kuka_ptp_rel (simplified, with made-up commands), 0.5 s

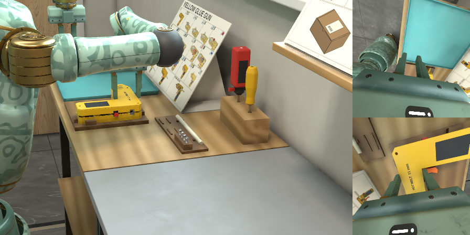R joints 106 14 -90 97 -127 115 -26, 488 -19 64, -3 -7 -100, -95 32 1, 57. L joints 113 61 -78 124 -124 129 90, 443 259 160, 0 0 -100, 94 -33 0, 25. Torso joints 178. Base. Camera -347 -1388 616, 56 75 -36, 81 -59 2

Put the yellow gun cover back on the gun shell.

R: PTP_REL {A1 -1.18, A2 0.08, A3 0.62, A4 0.14, A5 -1.52, A6 0.69, A7 -0.32}
R: GRIP(20.6)
L: PTP_REL {A1 0.20, A2 -0.03, A3 0.06, A4 0.01, A5 0.04, A6 0.18, A7 -0.04}
SET_torso({t1 -1.0})
